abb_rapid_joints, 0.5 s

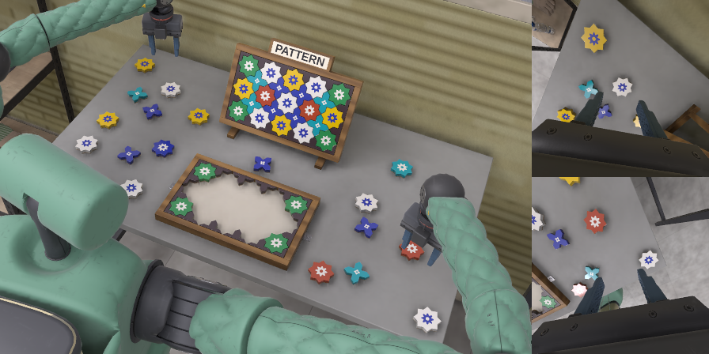R joints 32 117 -42 125 -74 72 -140, 452 -640 175, 0 0 -100, -41 -91 0, 59. L joints 93 30 -90 70 -88 91 -127, 969 186 149, 0 0 -100, 23 -97 0, 59. Torso joints 574. Base. Camera -446 -474 1384, 63 14 -76, 27 -96 4
T_ROB_R: MoveAbsJ [32.2,117.4,-41.5,125.1,-74.1,71.8,-139.7], vmax, fine, tool0;
T_ROB_R: g_MoveTo 58.9;
T_ROB_L: MoveAbsJ [92.8,30.3,-90.3,70.5,-88.3,91.4,-126.6], vmax, fine, tool0;
T_ROB_L: g_MoveTo 58.9;
Set_torso [574.2];
Set_base [0.0,0.0,0.0];

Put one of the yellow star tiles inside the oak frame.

T_ROB_R: MoveAbsJ [31.5,118.8,-54.2,123.1,-78.2,61.1,-136.2], vmax, fine, tool0;
T_ROB_L: MoveAbsJ [88.9,28.5,-91.1,56.3,-89.9,87.8,-133.4], vmax, fine, tool0;
Set_base [0.1,0.1,0.0];
